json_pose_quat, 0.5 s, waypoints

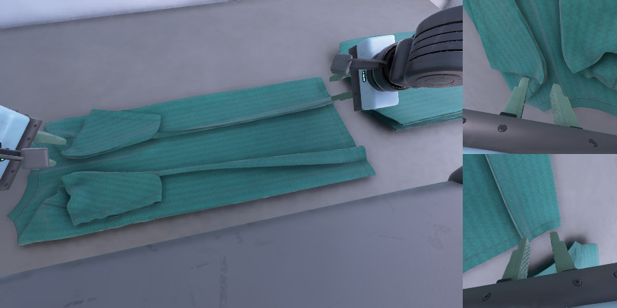R 499 -308 805, 56 0 -83, 83 0 56, 31. L 456 275 809, 43 -1 -90, -75 55 -36, 33. Base. Head -12 63. Camera 219 -13 1140, 44 -9 -89, -20 -98 0
{"right": {"position": [0.499, -0.308, 0.805], "rotation": [0.205, 0.675, 0.677, 0.207], "gripper": 0.031}, "left": {"position": [0.456, 0.275, 0.809], "rotation": [0.194, -0.460, 0.860, -0.108], "gripper": 0.033}, "base": [0.000, 0.000, 0.000], "head": [-0.202, 1.101]}

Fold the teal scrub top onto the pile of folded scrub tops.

{"right": {"position": [0.497, -0.307, 0.834], "rotation": [0.131, 0.802, 0.567, 0.132], "gripper": 0.034}, "left": {"position": [0.452, 0.269, 0.845], "rotation": [0.125, -0.620, 0.771, -0.069], "gripper": 0.036}}
